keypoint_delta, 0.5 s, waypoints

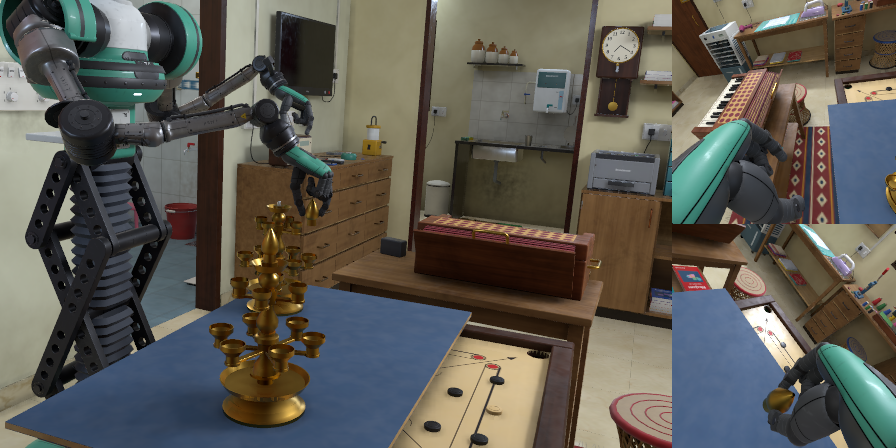R -36 245 1368, 1 100 1, 100 -1 7, 12, tips 14 28 124, 15 66 125, 7 45 63, -10 43 56, -22 42 51. L -106 117 1940, 3 93 -36, -100 1 -7, 28, tips 15 -17 124, 15 -76 126, 7 -43 74, -10 -40 66, -22 -39 60. Base. Camera 581, 1 20 98, 100 -6 0

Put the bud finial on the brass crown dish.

R503499507512499500488500498t501516496i502484495m500500500r500500500l501499501 L504503508494500498503500498t500500500i500500500m500500500l500500499 B504562499
